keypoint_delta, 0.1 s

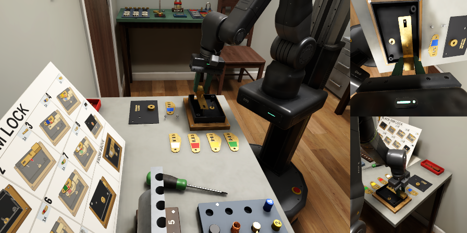R 107 412 756, -13 99 -1, -99 -14 -10, 28. Base. Camera 489, 2 58 81, 100 -3 0

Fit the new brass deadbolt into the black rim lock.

R500502500472497497526504503 B500500500
